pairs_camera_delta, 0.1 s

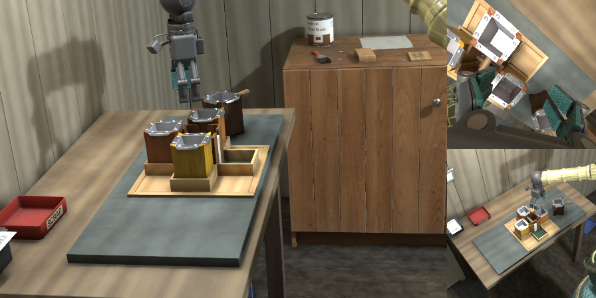R -89 -136 1791, 7 93 37, -19 -36 91, 98. Camera 727, -8 -92 -38

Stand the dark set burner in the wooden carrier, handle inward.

position x=+30 y=-15 z=+45 rotation rx=-0.9 ry=-11.4 rz=-5.2
